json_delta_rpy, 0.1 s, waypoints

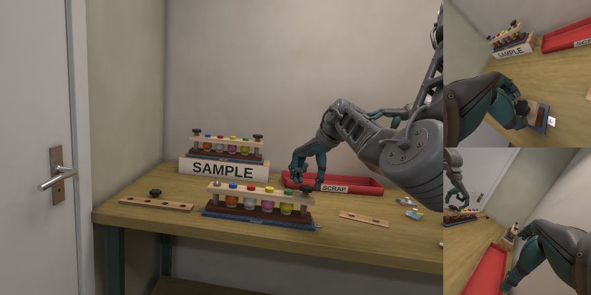R 355 -261 1097, 38 32 -87, 67 55 50, 96, tips 15 -12 123, 21 106 124, 4 106 125, -13 107 122. L 352 201 991, -5 5 -100, -99 13 6, 49, tips 15 -14 124, 24 -78 125, 6 -78 126, -10 -40 66. Base. Camera -74 962 1263, 70 -68 -22, -68 -73 6

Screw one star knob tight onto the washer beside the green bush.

{"right": {"position": {"x": 0.0, "y": 0.0, "z": 0.1}, "thumb": {"thumb_x": 0.0, "thumb_y": 0.1, "thumb_z": 0.0}}, "left": {"position": {"x": 0.0, "y": -1.2, "z": -10.0}, "grip": 0.39, "thumb": {"thumb_x": 0.0, "thumb_y": -5.9, "thumb_z": 0.0}, "index": {"index_x": 0.0, "index_y": 4.9, "index_z": 0.0}, "middle": {"middle_x": -0.3, "middle_y": 5.3, "middle_z": -0.5}, "ring": {"ring_x": 0.0, "ring_y": 0.0, "ring_z": -0.3}}, "base": {"forward": -0.2, "left": -0.1, "turn_left": 0.1}}
